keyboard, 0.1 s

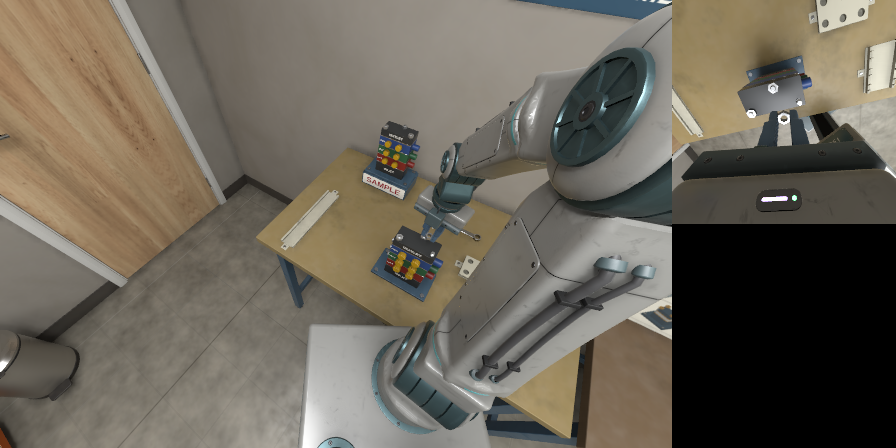R 235 539 368, 0 100 0, 72 0 -69, 16. Base. Camera 809, 0 80 59, 100 0 0

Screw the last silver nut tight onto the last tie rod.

> d4 f6 s5 q3 x16
